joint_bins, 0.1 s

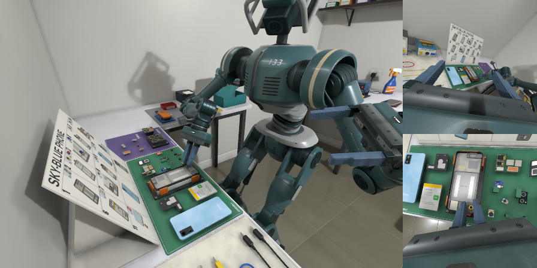R joints 46 20 -65 115 -154 92 53, 448 -1 50, 52 19 -83, 34 -94 0, 15. L joints -8 30 64 130 -71 87 -13, 322 369 281, 76 -64 -15, -58 -76 30, 110. Torso joints 352. Base. Camera 696 536 454, -45 -77 -45, -86 51 -2

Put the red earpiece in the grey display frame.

133 133 124 132 131 131 140 35 128 129 128 128 128 128 129 255 127 128 128 128
